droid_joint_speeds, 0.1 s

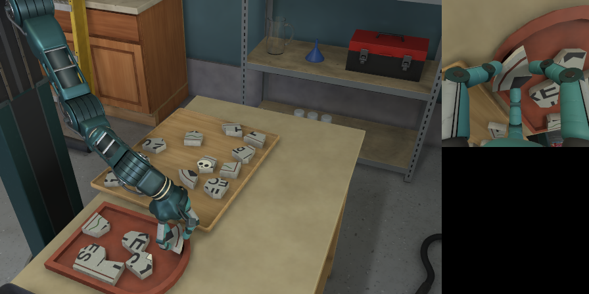R joints 27 44 50 36 -76 115, 606 -200 65, 0 0 -100, -83 -56 0, 44, tips 0 -31 152, 27 15 152, -26 15 152. Torso joints 718. Base. Camera 1062 -829 899, -36 72 -59, 90 44 -2

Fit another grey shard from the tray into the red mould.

[0.00, 0.00, 0.00, 0.00, 0.00, 0.00, 0.80, 0.000, 0.000, 0.000, 0.000, 0.000, 0.000, 0.000, 0.000, 0.000, 0.000, 0.000, 0.000, 0.00]
